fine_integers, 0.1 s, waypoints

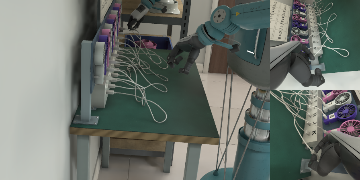R 405 -635 114, 23 -30 -93, 78 62 0, 0, tips 18 36 106, 18 56 108, 6 46 62. L 498 191 201, 48 12 -87, -22 97 1, 18, tips 17 -24 106, 17 -70 108, 7 -44 75. Base. Camera 940 1234 605, -27 -88 -39, -96 27 6
40460,-63499,11371,12112,25068,-2374,12,1764,3592,10584,1846,5648,10778,627,4561,6205,49805,19116,20064,-2930,26090,886,1772,1735,-2416,10649,1725,-7001,10766,651,-4375,7469,0,0,0

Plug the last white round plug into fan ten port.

41585,-63190,12371,10008,26013,-1884,6,2056,5392,9484,2248,3950,9578,628,4565,6195,49795,19082,20121,-2857,26165,856,1753,1726,-2397,10648,1731,-6986,10760,652,-4376,7481,1,2,1
